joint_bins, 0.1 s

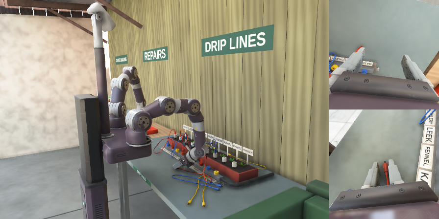R joints -4 69 16 86 63 56 11, 370 -3 22, -34 72 -61, 91 41 -2, 25. L joints 43 22 30 101 0 27 -43, 323 434 155, 0 0 -100, 0 100 0, 94. Torso joints 784. Base. Camera -346 -1278 636, 44 88 -17, 89 -46 -4

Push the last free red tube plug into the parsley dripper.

128 130 127 127 128 128 129 69 128 129 128 127 128 128 128 255 128 128 128 128
